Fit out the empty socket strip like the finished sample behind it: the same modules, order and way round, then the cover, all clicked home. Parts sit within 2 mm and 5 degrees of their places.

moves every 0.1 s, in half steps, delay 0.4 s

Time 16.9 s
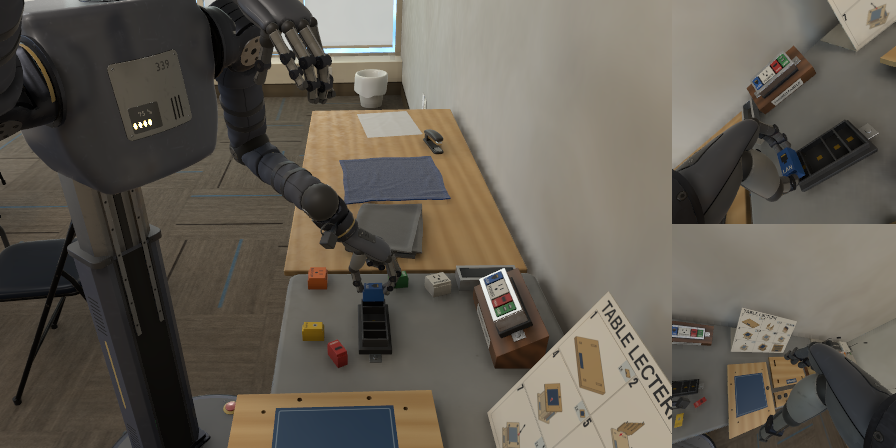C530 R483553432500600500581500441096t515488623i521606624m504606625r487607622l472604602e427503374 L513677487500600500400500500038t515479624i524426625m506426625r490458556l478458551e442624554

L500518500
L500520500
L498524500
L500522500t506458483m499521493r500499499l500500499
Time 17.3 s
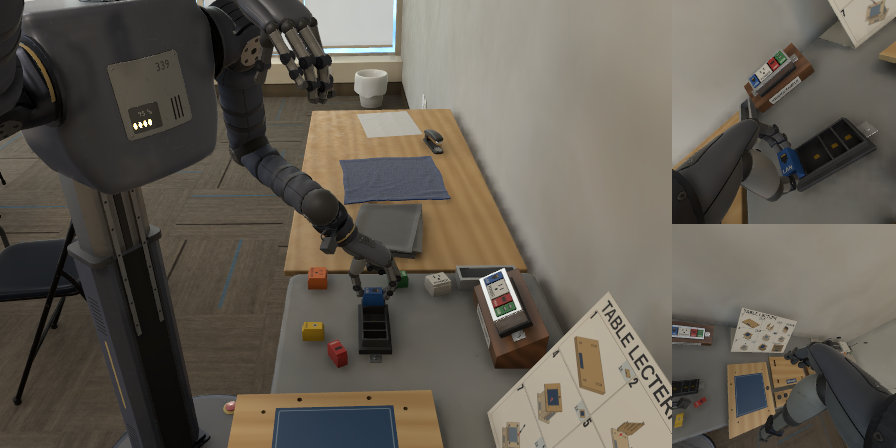C530 R483553432500600500581500441096t515488623i521606624m504606625r487607622l472604602e427503374 L513680487500600500400500500038t515479624i524426625m506426625r490458556l478458551e442625553

hold
L498508500
L498504500
L500502500
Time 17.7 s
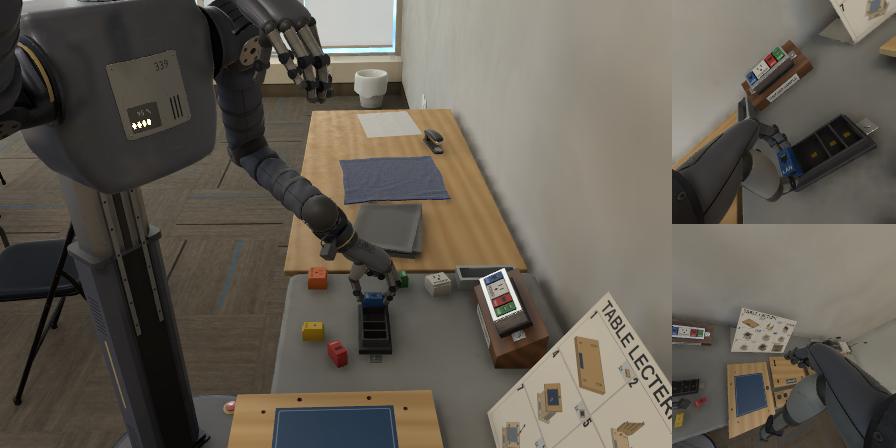C530 R482553433500600500581500441096t515488623i521606624m504606625r487607622l472604602e427503374 L513683487501600500400501500038t515480624i524427625m506426625r490458556l478458551e441625553

L500500500
hold
hold
Lt503477494i498512497m500511497
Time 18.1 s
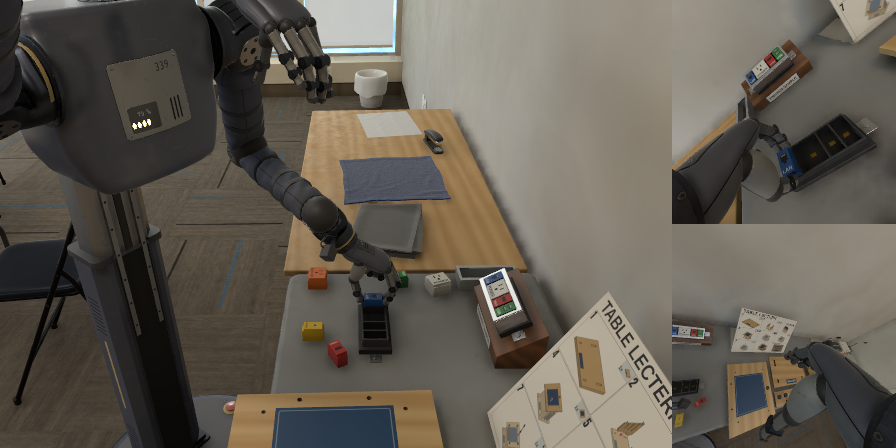C530 R482553433500600500581500441096t515488623i521606624m504606625r487607622l472604602e427503374 L513683487501600500400501500038t515480624i524427625m506426625r490457555l478458551e441625553

Lt500501500i500501500m500501500
L498500500t500501500i500499500m500499500
L498500500t500502500i500497500m500497500
Lt500503500i500496500m500496500
Lt500506500i500495500m500494500r500501502l500501501
Lt500504500r500502506l501502505
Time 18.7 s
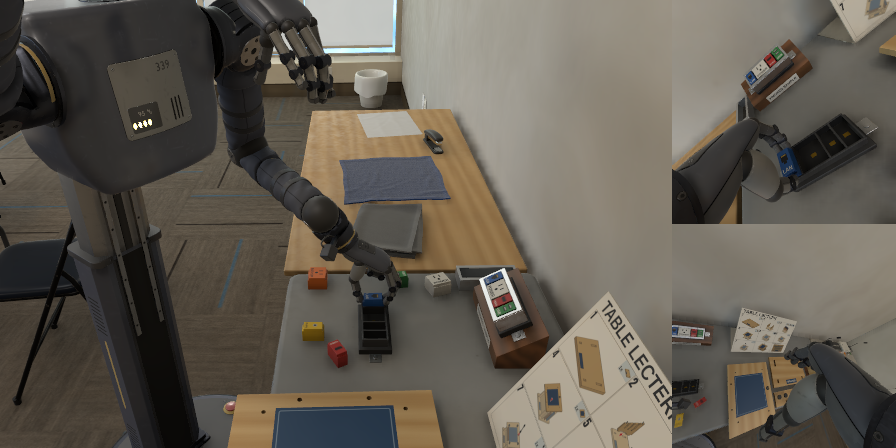C530 R483553432500600500581500441096t515488623i521606624m504606625r487607622l472604602e427503374 L513683487501600500400501500041t515482625i524426625m506426625r490457555l478458551e441625553

Lt500501500i499500500m500499500r500501504l501501504
L500488500i500501500m500502500r500503504l501502504
L500468500t500498500i500502500m500503500r500501505l500501504
L500466500t500491500i500508500m500507500r500501506l500501505
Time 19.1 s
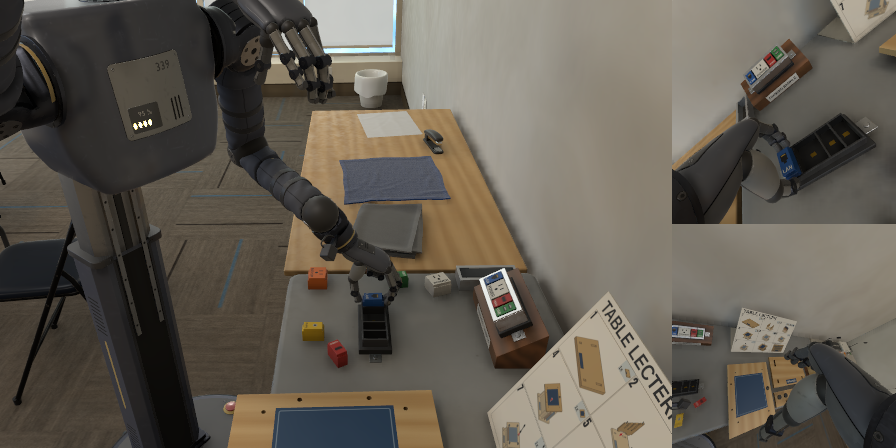C530 R483553432500600500581500441096t515488623i521606624m504606625r487607622l472604602e427503374 L512683487500600500400500500048t515485625i524422626m506421625r490457556l478459551e441625553

L500482500t500488500i500512500m500512500
Lt500488500i500512500m500512500
Lt500489500i500508500m500512500
Lt500496500i500506500m500505500
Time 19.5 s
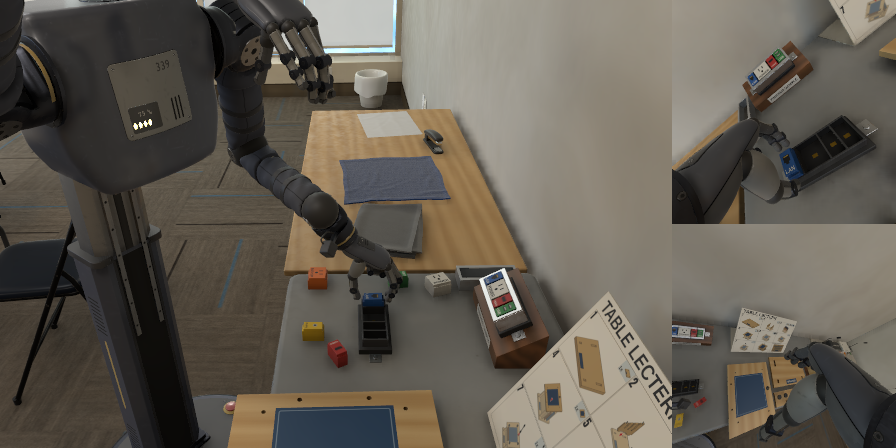C530 R483553432500600500581500441096t515488623i521606624m504606625r487607622l472604602e427503374 L512680487500600500400500499050t515486625i524421626m506421625r490460562l478461556e441625553

Lt500496500i500504500m500504500
Lt501496499i500503499m500502499
Lt501485496i499508498m500507498r500500498l501499498
L500502500t500496499i499503500m500502500r500500499l501500500
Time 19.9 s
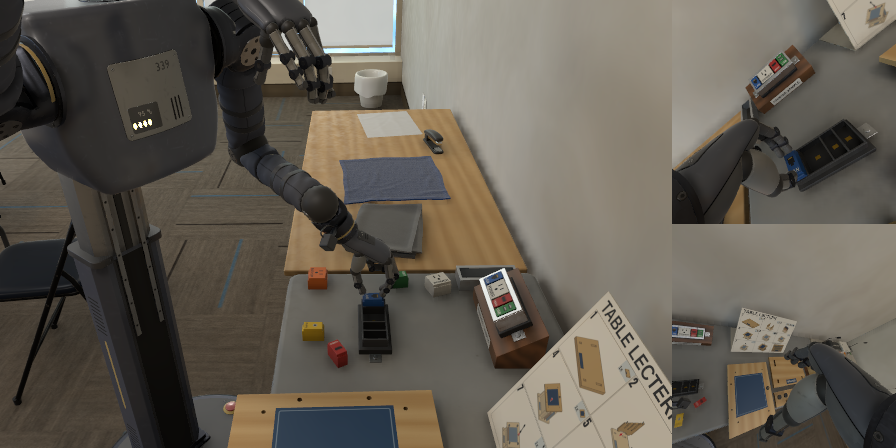C530 R483553432500600500581500441096t515488623i521606624m504606625r487607622l472604602e427503374 L512678487500600500400500500023t515473625i524434626m506434625r490460566l478461560e441625553

L500508502t501491497i499505499m500504499r500500498l501499498
L500514502t500507502i500496501m500497501r500500501l500500501
L501516504e505498505
L499518506t499507502
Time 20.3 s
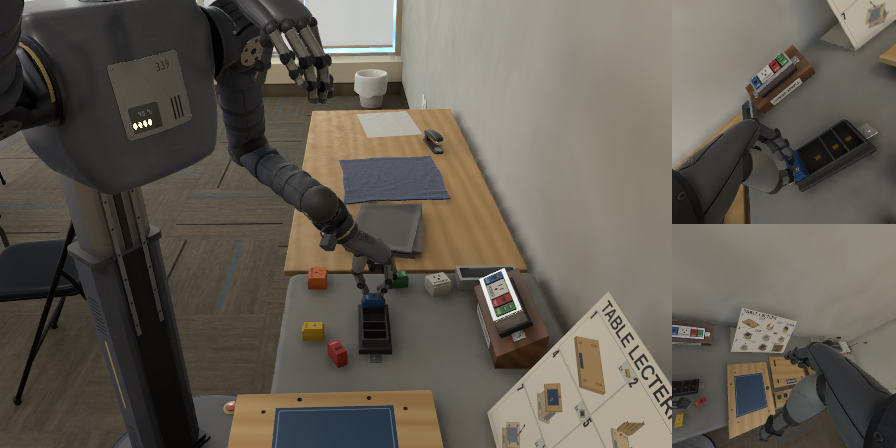C530 R483553432500600500581500441096t515488623i521606624m504606625r487607622l472604602e427503374 L512678487500600500400500500011t515466624i524440625m506439624r490460566l478461559e441625553

L499524508t499507502i501494502m500496502
L497530508t499507502i502493502m500496502
L497534508t499507502i502491503m500495503
L497536508t498508502i502490503m500494503
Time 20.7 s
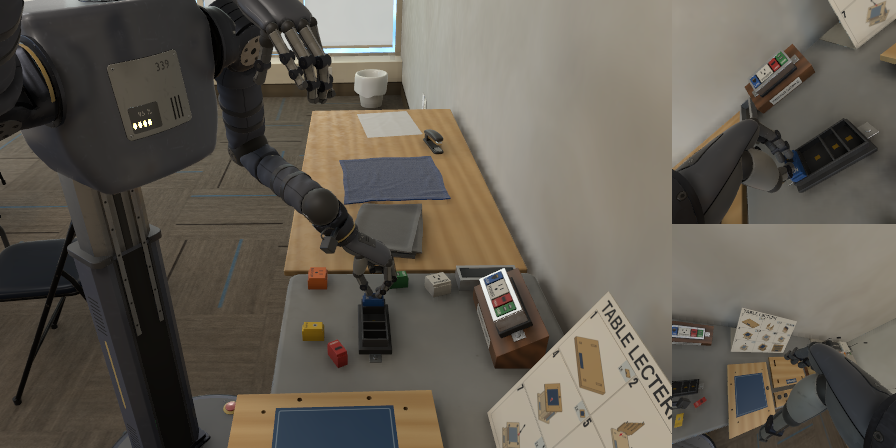C530 R482553432500600500581500441096t515488623i521606624m504606625r487607622l472604602e427503374 L513679487501600500400501500005t516462623i523443624m506442624r490460566l479461559e442625554

Lt498509502i502489503m500493503
Lt498510502i503487503
Lt498511503i503486504m501492504
Li503485504m501491504
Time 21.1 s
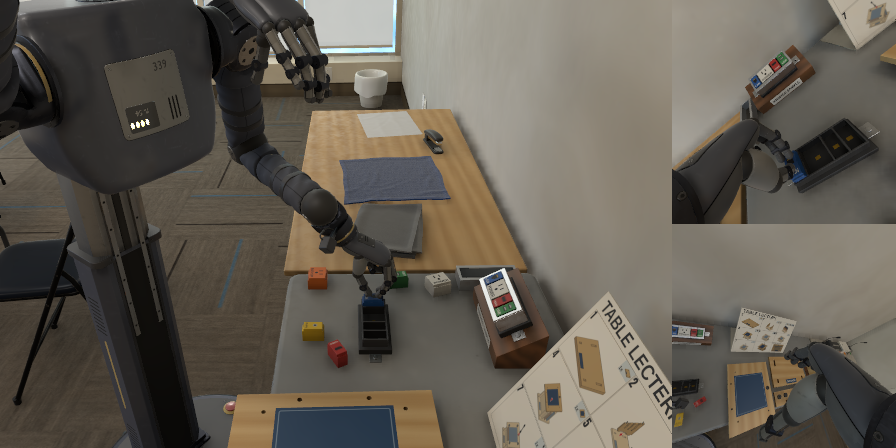C530 R482553432500600500581500441096t515488623i521606624m504606625r487607622l472604602e427503374 L513680487502600499400502500006t516464623i523444624m506442624r490460566l479461560e442624554

L499538506t497512503i503484504
L499540506t497514503i503483504m500490505
L499542506i503482504m500489505
L499538506t497515502
Li501495501
L497538508504500503500t497515503i499508499
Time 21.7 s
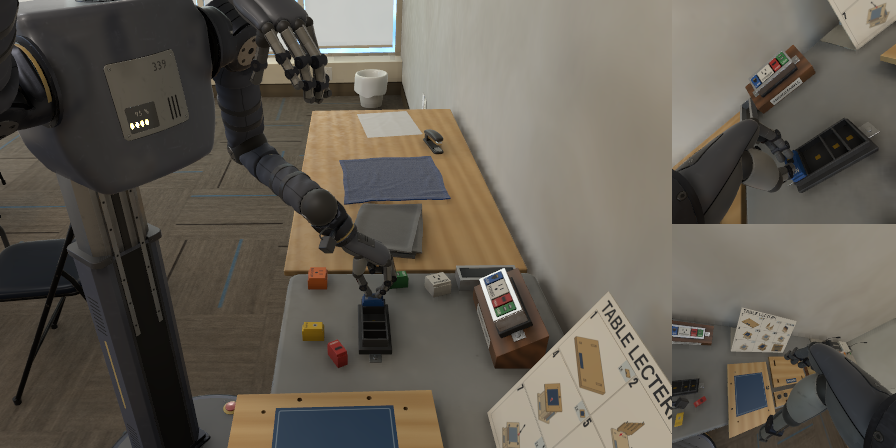C530 R481553432500600500581500441096t515488623i521606624m504606625r487607622l472604602e427503374 L513680487502600499400502500006t516463623i523444624m506441624r490460566l479461560e442624554

Lt499509502i498510498m501495502
Lt500497500i498512497m500502500r500500499l500500499
Lt501488496i498511496m500507497r500500497l501500497
L495528507t501491498i499506498m500504498r500500498l501500498
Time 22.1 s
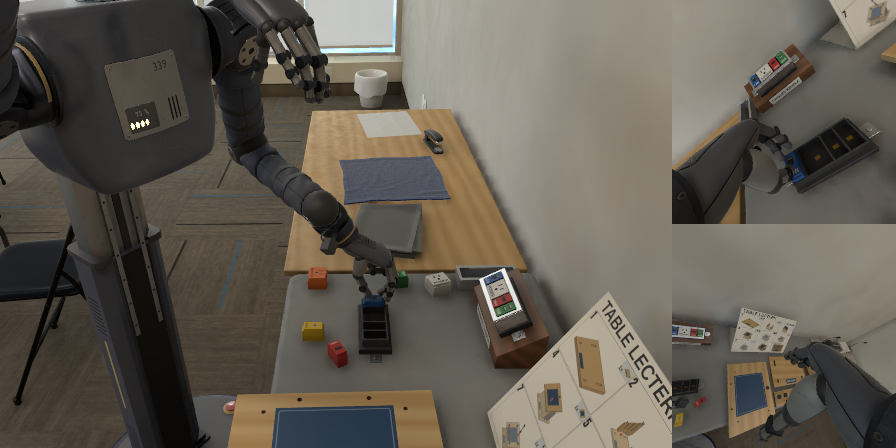C530 R482553432500600500581500441096t515488623i521606624m504606625r487607622l472604602e427503374 L513680487502600499400502500018t515466623i526427627m506439625r490460566l479461560e442624554

L497514504t500501500i499499499m500495500
L496502501t499516502i499492500m500483502r500500502l500500502
L496496499t499522502i500488500m500482502
L496494497t499523502i500488500m500485501
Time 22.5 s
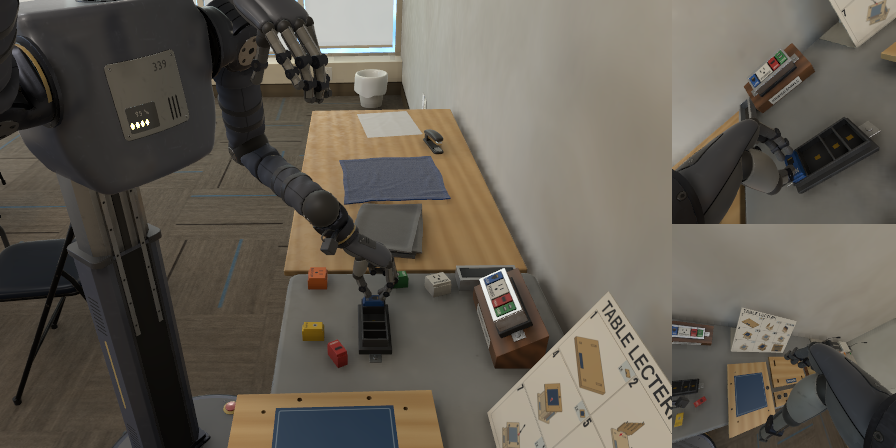C530 R482553432500600500581500441096t515488623i521606624m504606625r487607622l472604602e427503374 L513681487501600499400501500012t515466623i524436626m506440624r490460565l479461559e442624554

Lt500515501i500494500
L500500498t500504500i500498500m500498500
Lt500499500m500501500
L500504500t500497500
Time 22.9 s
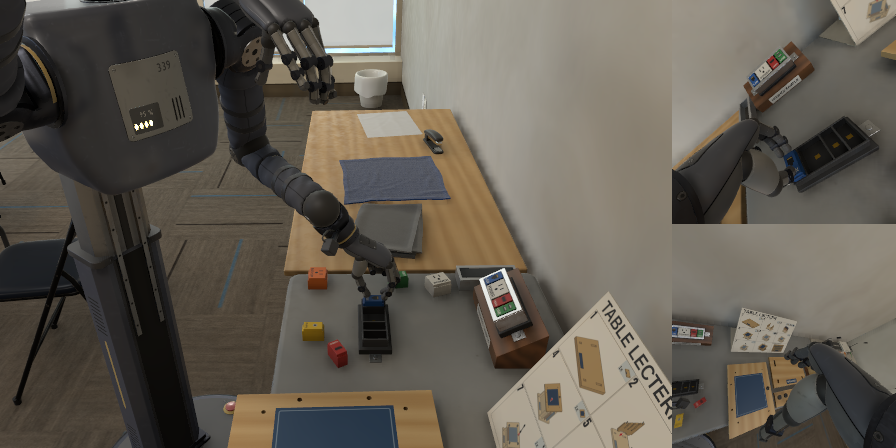C530 R483553433500600500581500441096t515488623i521606624m504606625r487607622l472604602e427503374 L513680487500600500400500500034t515476624i524427625m506427625r490460566l479461559e442625553

L500506500
L498510500
L500514498
L500512500
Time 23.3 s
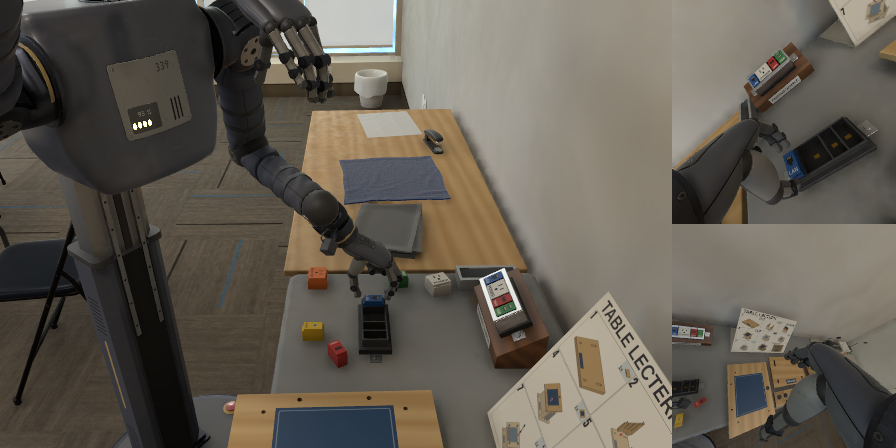C530 R483553432500600500581500441096t515488623i521606624m504606625r487607622l472604602e427503374 L513680487500600501400500500046t515485624i524423625m506423625r490460566l479461559e442625553

L500506500
hold
hold
Lt500495500i500504500m500505500
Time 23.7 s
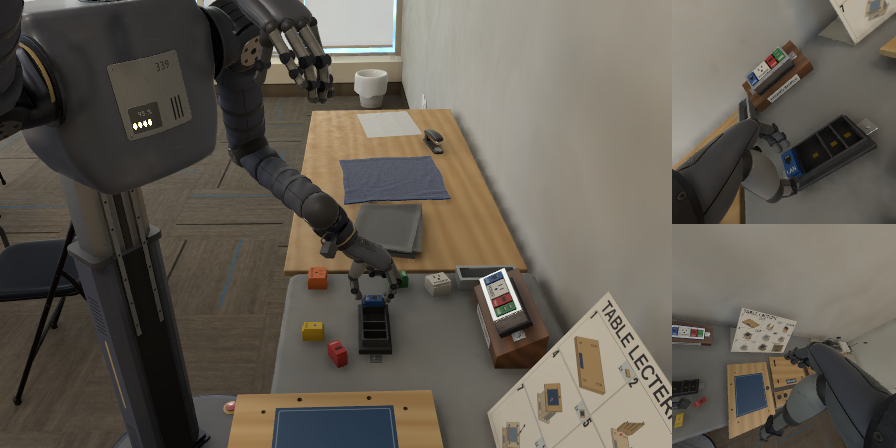C530 R482553432500600500581500441096t515488623i521606624m504606625r487607622l472604602e427503374 L513682487500600501400500500044t515483624i524423625m506424625r490460566l479461559e441625553

hold
Li500504500
Lt500501500i499500500m500501500
Lt501494499i499502500m500503499r500500499l500500499
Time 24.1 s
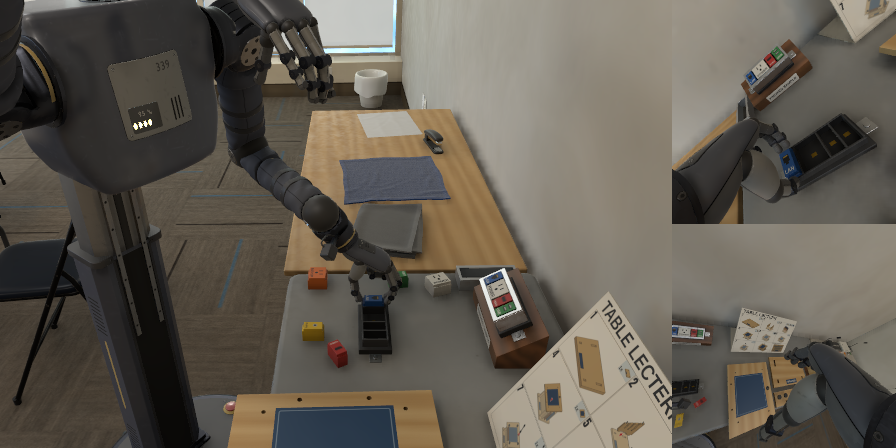C530 R483553432500600500581500441096t515488623i521606624m504606625r487607622l472604602e427503374 L513683487500600501400500500043t515482624i524424625m506424625r490460566l479461559e441625553

Lr500500498
L500498500t501493499i500503500m500504499l500500498
L500496500t500494499i500504499m500504499r500499498
L500496500t500494499m500504499
L500496500t500493499i500504499m500505499r500499498l500499499
Lt500492499l500499498
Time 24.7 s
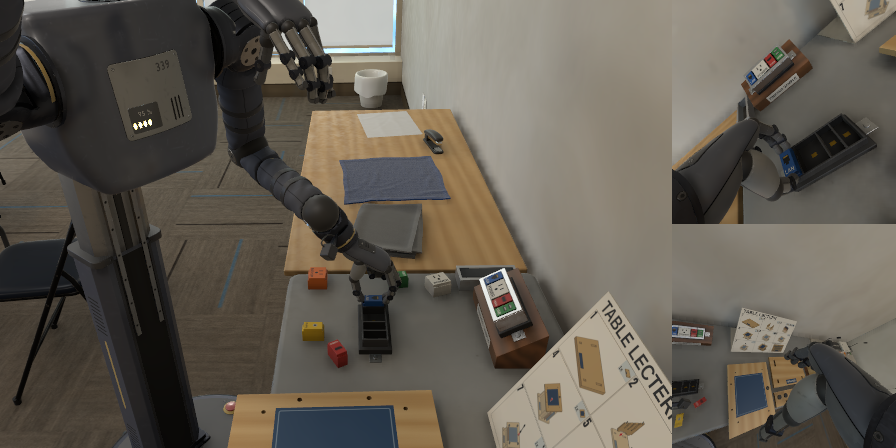C530 R483553432500600500581500441096t515488623i521606624m504606625r487607622l472604602e427503374 L513683487500600501400500500037t515478624i523426625m506427625r490460564l479461558e441625553

L500496500t500490499i500505500m500506499r500500498
Lt500489498
Lt500487497i499507499m500508498l501500499
Lt500485496i499508498m499509497r500500499
